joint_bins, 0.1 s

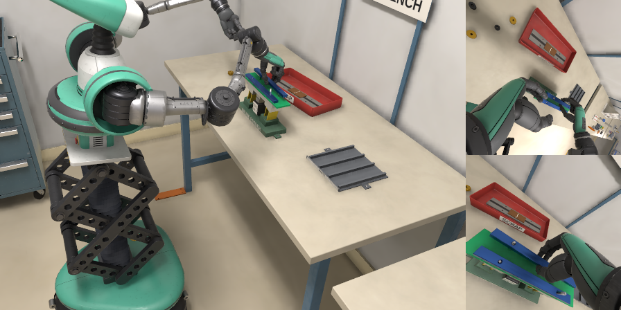R joints 86 13 -61 74 41 -88 49, 644 -12 1026, 0 0 -100, 100 -1 0, 13, tips 15 32 124, 24 60 125, 6 60 125, -10 43 56, -22 42 51. L joints 106 52 -85 66 130 -75 87, 626 201 1136, -2 -99 -16, -45 -14 88, 35, tips 15 -22 124, 23 -72 125, 7 -72 125, -10 -41 66, -21 -39 59. Torso joints 233. Base. Camera -112 -1315 1750, 34 74 -58, 91 -41 2

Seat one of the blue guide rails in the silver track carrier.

127 128 128 129 128 128 129 0 128 128 128 128 128 128 128 128 128 128 128 128 128 128 128 128 128 128 128 128 128 128 95 128 128 128 128 128 128 128 128 128 128 128 128 128 128 128 128 128 128 128
